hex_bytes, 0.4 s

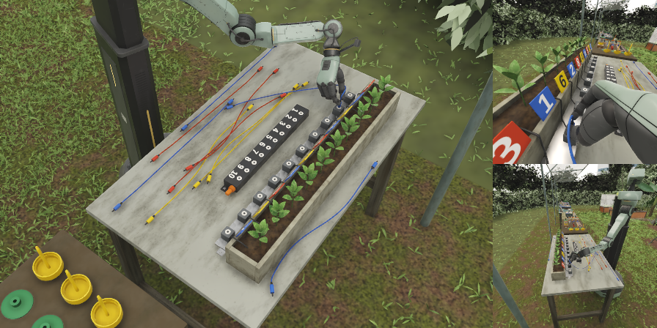R 365 1384 1461, 40 87 -29, -59 0 -81, 4, tips 20 39 149, 21 74 150, 8 51 87, -14 48 79. Base. Camera 2270, 0 77 63, 100 0 0

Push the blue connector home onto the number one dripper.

800800800800800800FEA7FA83680A80B7C780180480F812800800800800800800
